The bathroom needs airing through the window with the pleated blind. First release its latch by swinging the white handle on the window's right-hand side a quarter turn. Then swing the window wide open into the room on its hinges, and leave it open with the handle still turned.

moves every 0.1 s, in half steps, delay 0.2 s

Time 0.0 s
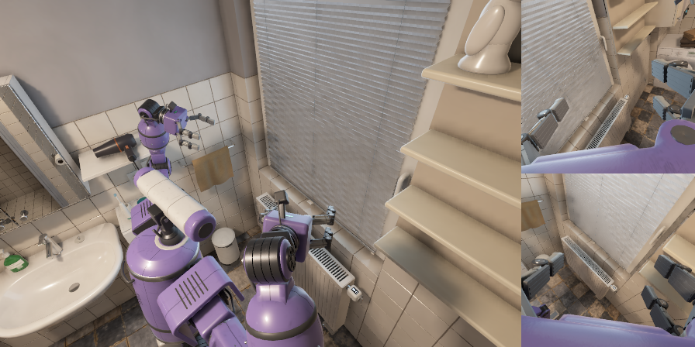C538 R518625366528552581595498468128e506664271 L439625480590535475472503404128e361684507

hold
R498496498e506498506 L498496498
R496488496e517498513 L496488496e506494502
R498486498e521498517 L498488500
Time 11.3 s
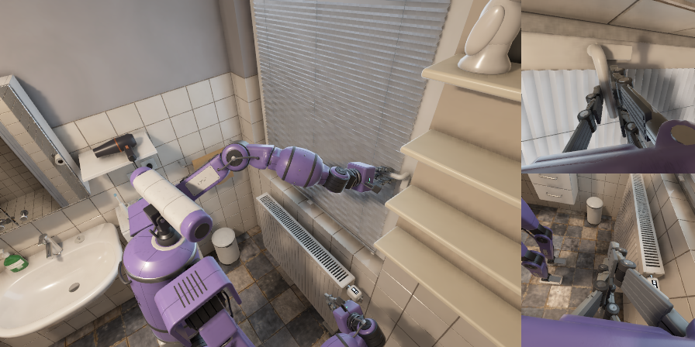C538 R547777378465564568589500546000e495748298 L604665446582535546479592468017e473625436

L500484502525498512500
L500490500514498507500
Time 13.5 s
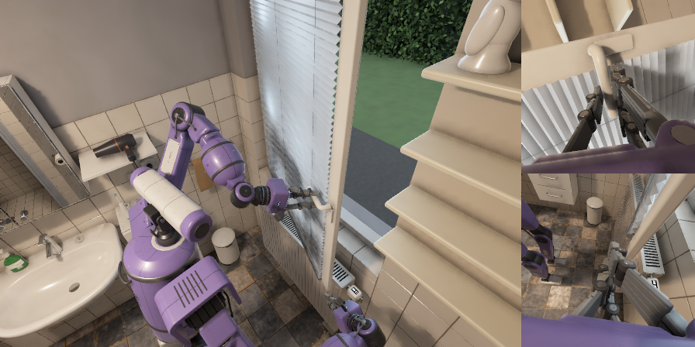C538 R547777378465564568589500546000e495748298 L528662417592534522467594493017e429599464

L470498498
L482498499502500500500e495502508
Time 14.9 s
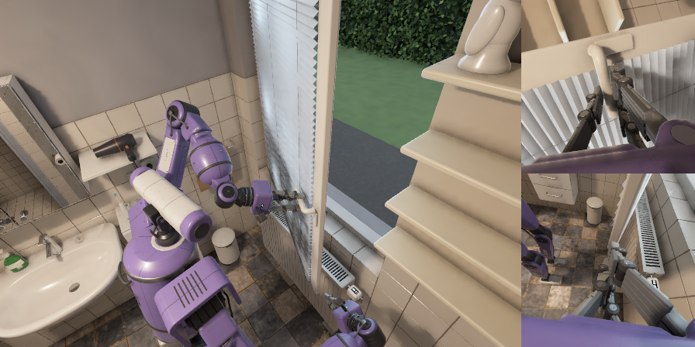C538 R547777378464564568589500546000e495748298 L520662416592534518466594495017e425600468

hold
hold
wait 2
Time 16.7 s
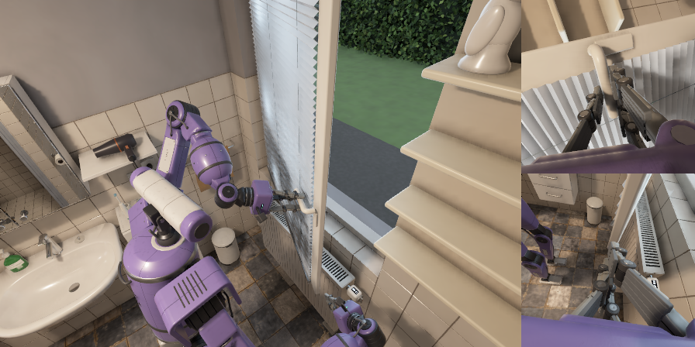C538 R547777378464564568589500546000e495748298 L520662416592534518466594495017e425600468

hold
hold
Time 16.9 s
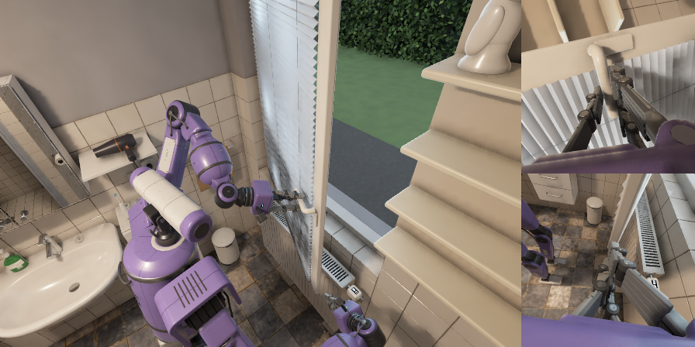C538 R547777378464564568589500546000e495748298 L520662416592534518466594495017e425600468

hold
hold
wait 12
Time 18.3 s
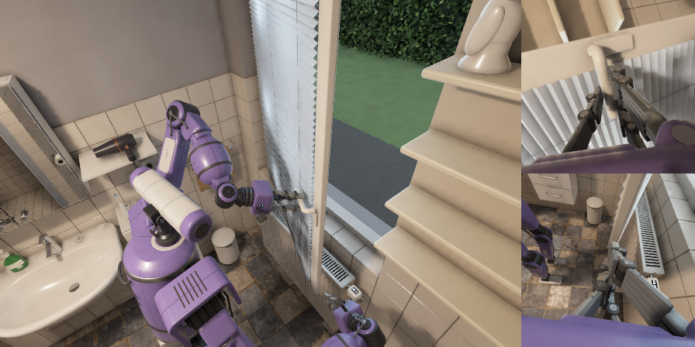C538 R547777378464564568589500546000e495748298 L520662416592534518466594495017e425600468

hold
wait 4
L500500502500500500500
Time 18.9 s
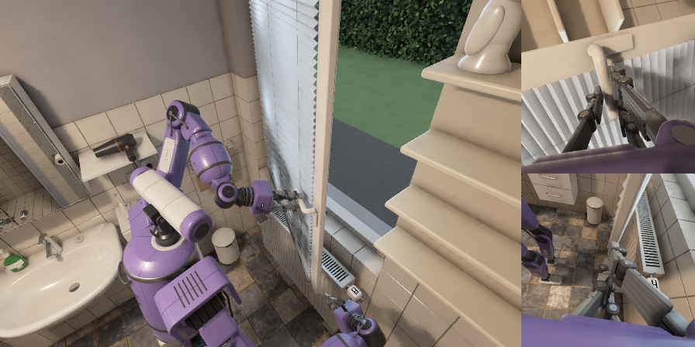C538 R547777378464564568589500546000e495748298 L520662416592534518466594495017e425600468

hold
hold
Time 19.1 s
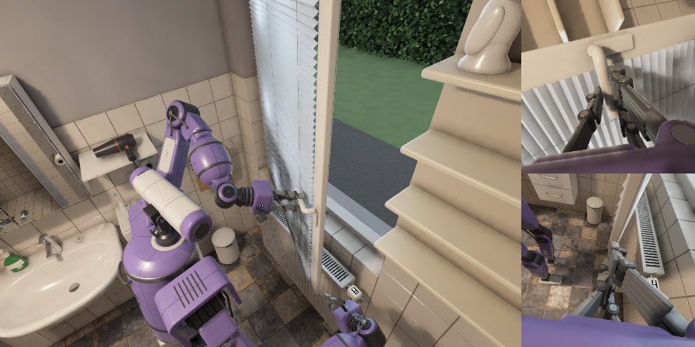C538 R547777378465564568589500546000e495748298 L520662416592534518466594495017e425600468

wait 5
L500500500500500500529
hold
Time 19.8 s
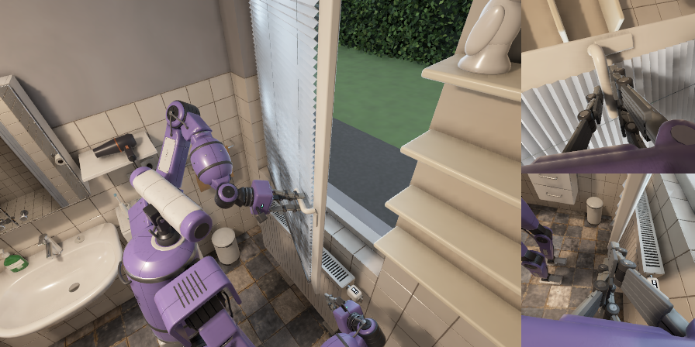C538 R547777378464564568589500546000e495748298 L520662416592534518466594495017e425600468

hold
hold
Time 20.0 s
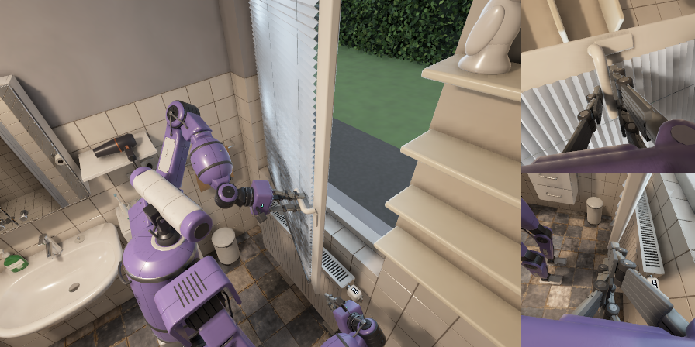C538 R547777378465564568589500546000e495748298 L520662416592534518466594495017e425600468

hold
hold
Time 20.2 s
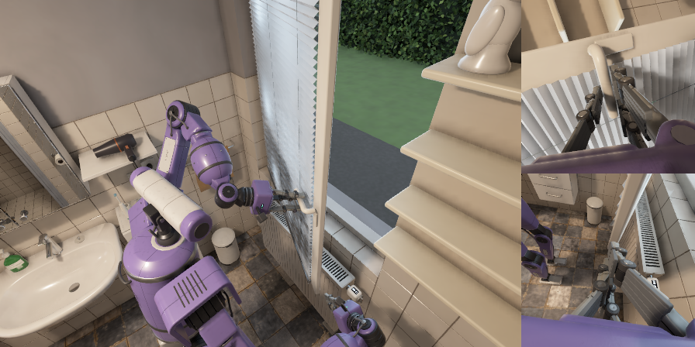C538 R547777378465564568589500546000e495748298 L520662416592534519466594495034e425600468

hold
R503502510 L490498501500500506500
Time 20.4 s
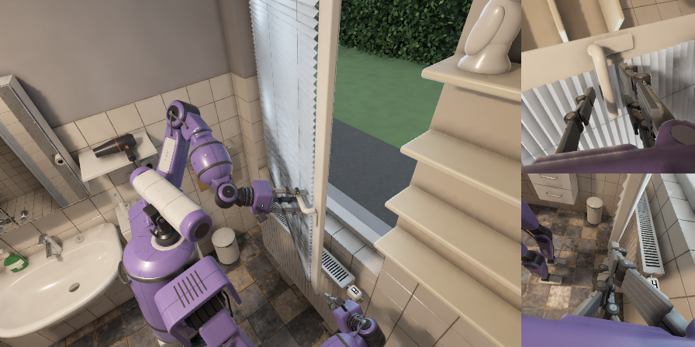C538 R547777378465564568589500546000e495748298 L520662416592534519466594495046e425600468

R506504526 L476492502499498514500e470492506
R509506544 L458486509497498522500e457502523
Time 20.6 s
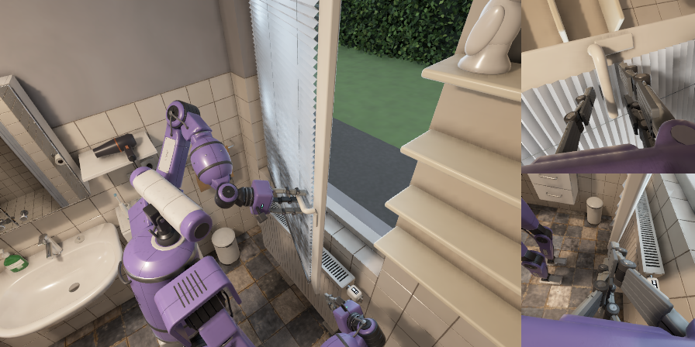C538 R547777378465564568589500546000e495748299 L520663416592535519466594495046e424600468

R510508556 L445486520498498530500e453518545
R510510567 L434488538500496532500e439520552
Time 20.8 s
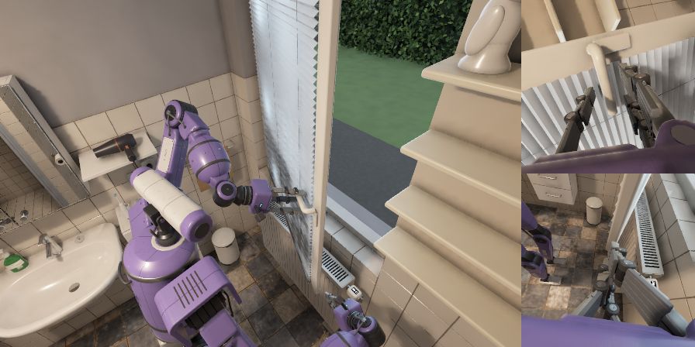C538 R548778382464564568589500546000e497748302 L517661416589541519460591494046e419600470

R509512578 L428490559502496534500
R505508574 L426492571504494530500
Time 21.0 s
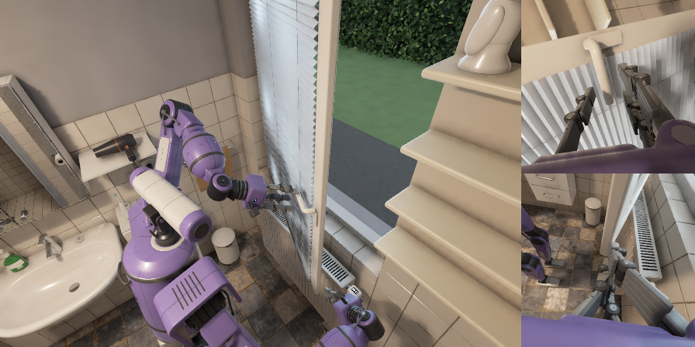C538 R550780390464564568589501546000e499749307 L508660420582553520447584493046e413602476

R492508557 L429498581506492526500e433542556
R486504533 L433502586506492524500e437548552
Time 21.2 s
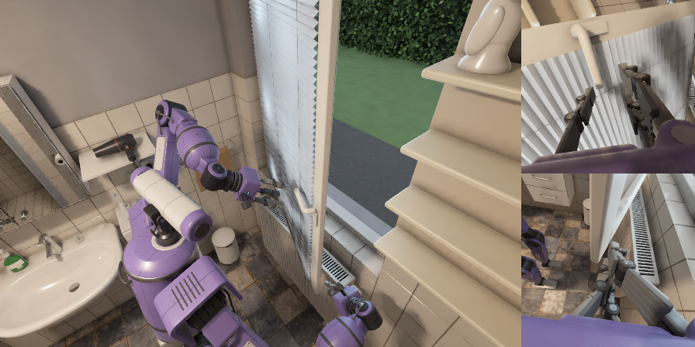C538 R550780397464564568589500546000e501750312 L502658426577560521440579493046e403604481

R483500511 L438506590505490522500e430542541
R476500496500498498500 L440506590507488518500e430538531
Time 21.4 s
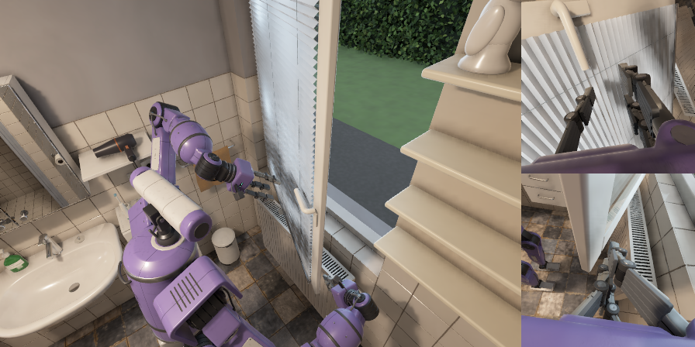C538 R549781402464564568589501546000e501751314 L494658435571566525433574493046e396610487

R465500486500496498500 L438508590507488516500e432542526
R453498485500492500500 L440508592507488514500e431546524
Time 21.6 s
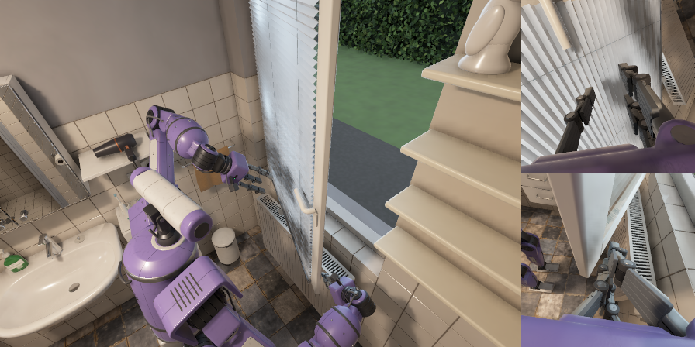C538 R546781403464565567588500547000e499751313 L486659447564571529427568492046e388615490

R439500484498486500500 L440512594507486512500e433548520
R424500479498482500500 L440514592507486512500e439550516
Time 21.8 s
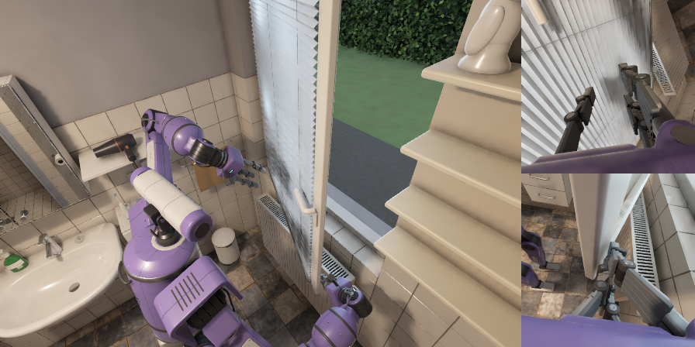C538 R544781402464565567588499547000e497752311 L481659454560573532425565491046e380620493

R418500479500482500500 L438514590507484512500e439548512
R417500481500480500500 L440516590507484510500
